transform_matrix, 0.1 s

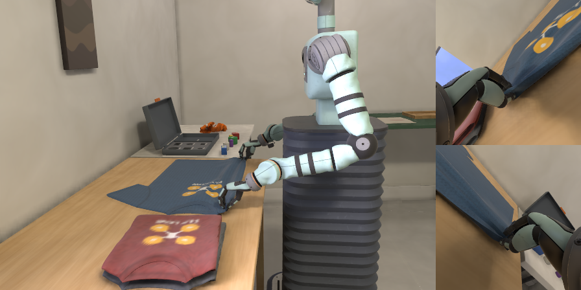R 344 -316 19, 34 0 -94, 94 0 34, 1, tips 14 34 103, 18 48 105, 3 48 105. L 345 307 20, 34 0 -94, -94 0 -34, 0, tips 13 -37 102, 18 -50 105, 3 -50 104. Base. Camera 169 1519 517, 16 -96 -22, -99 -16 -3
right matrix: 0.002 0.940 0.341 0.344 1.000 -0.001 -0.003 -0.316 -0.002 0.341 -0.940 0.019; gripper: 0.001; thumb: 0.014 0.034 0.103; index: 0.018 0.048 0.105; middle: 0.003 0.048 0.105
left matrix: 0.000 -0.942 0.337 0.345 -1.000 0.000 -0.001 0.307 0.001 -0.337 -0.942 0.020; gripper: 0.000; thumb: 0.013 -0.037 0.102; index: 0.018 -0.050 0.105; middle: 0.003 -0.050 0.104
base: 0.000 0.000 0.000

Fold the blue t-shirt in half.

right matrix: 0.003 0.938 0.347 0.343 1.000 -0.002 -0.001 -0.316 0.000 0.347 -0.938 0.019; gripper: 0.000; thumb: 0.017 0.064 0.086; index: 0.016 0.026 0.094; middle: 0.004 0.037 0.099
left matrix: 0.000 -0.940 0.342 0.344 -1.000 0.000 0.002 0.307 -0.002 -0.342 -0.940 0.020; thumb: 0.017 -0.063 0.086; index: 0.016 -0.029 0.094; middle: 0.004 -0.041 0.100
